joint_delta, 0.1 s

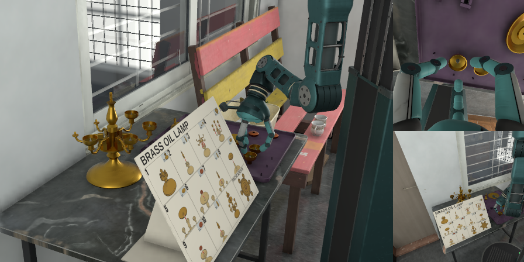R joints 79 -10 106 38 -113 71, 180 -188 66, 0 0 -100, -76 -65 0, 52, tips 0 -34 152, 29 17 152, -30 17 153. Torso joints 732. Base. Camera 594 1164 718, -16 -90 -40, -99 17 3

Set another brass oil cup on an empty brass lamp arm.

R497500469493525482499t500500500i500500500m500500500
